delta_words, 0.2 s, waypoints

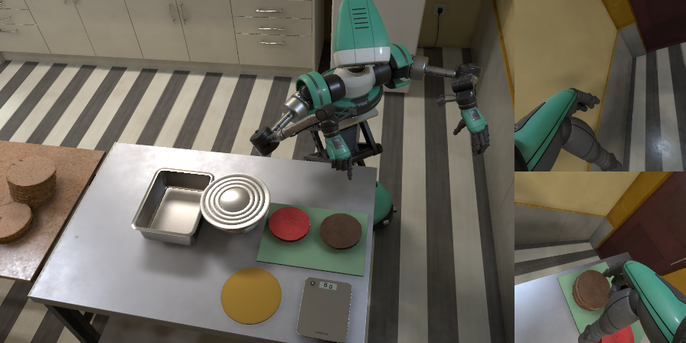R 190 1330 1167, 0 100 0, 39 0 -92, 72, tips 15 -12 123, 16 105 124, 6 44 74, -10 40 67, -22 39 60. L 658 1318 1239, 0 100 0, -39 0 92, 96, tips 15 12 123, 21 -106 124, 4 -106 125, -13 -107 122, -28 -104 102. Base. Camera 1566, -7 75 66, 100 9 0

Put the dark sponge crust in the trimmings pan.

R right 2 down 1 near 1 tipaway 0 close 1t500500500i500500500m500500501r500500500l501500500 L right 2 down 1 near 1 tipaway 0 B488470553
